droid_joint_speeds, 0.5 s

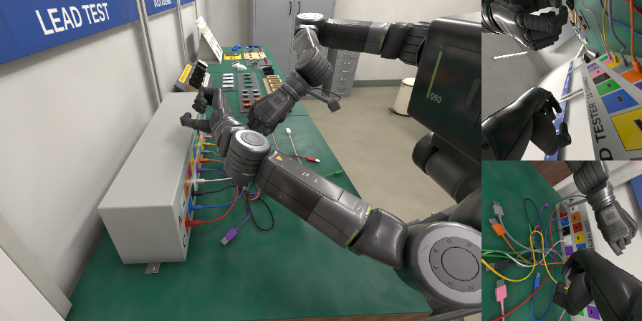R joints 100 38 -100 121 44 -70 43, 501 -95 91, 31 -32 -89, 74 68 2, 6, tips 18 32 106, 18 62 108, 6 43 74, -10 40 66, -22 39 60. L joints 63 21 -51 76 -46 24 23, 676 -32 207, 89 -45 2, 45 87 -22, 10, tips 17 -29 106, 17 -65 108, 6 -43 75, -10 -40 66, -21 -39 60. Torso joints 223. Base. Camera 569 512 431, -2 -83 -56, -100 4 -2

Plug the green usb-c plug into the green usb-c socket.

[0.00, -0.27, 0.08, 0.15, 0.11, -0.72, 0.73, 0.94, 0.000, 0.000, 0.000, 0.000, 0.000, 0.000, 0.000, 0.000, 0.000, 0.000, 0.000, 0.000, 0.000, 0.000, 0.000, 0.01, 0.01, -0.01, 0.01, 0.00, -0.01, 0.02, 0.90, 0.000, 0.000, 0.000, 0.000, 0.000, 0.000, 0.000, 0.000, 0.000, 0.000, 0.000, 0.000, 0.000, 0.000, 0.000, -0.004, 0.000, 0.000, 0.000]
